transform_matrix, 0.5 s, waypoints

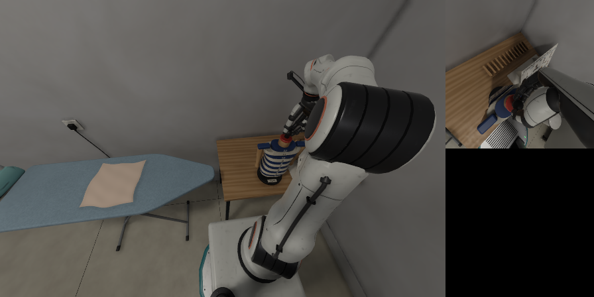R 512 -251 414, -13 42 -90, 23 -87 -43, 23, tips 21 43 176, 34 86 177, 9 90 178, -14 61 80, -31 59 72. Base. Camera 18 145 921, 64 -8 -76, -13 -99 0
matrix: 0.965 0.228 -0.126 0.512 0.260 -0.872 0.415 -0.251 -0.015 -0.434 -0.901 0.414; gripper: 0.023; thumb: 0.021 0.043 0.176; index: 0.034 0.086 0.177; middle: 0.009 0.090 0.178; ring: -0.014 0.061 0.080; little: -0.031 0.059 0.072
base: 0.000 0.000 0.000

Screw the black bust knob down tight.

matrix: 0.707 -0.645 0.291 0.507 -0.707 -0.627 0.327 -0.251 -0.028 -0.437 -0.899 0.414; gripper: 0.009; thumb: 0.023 0.051 0.174; index: 0.033 0.084 0.176; middle: 0.008 0.083 0.176; ring: -0.014 0.060 0.080; little: -0.030 0.059 0.072
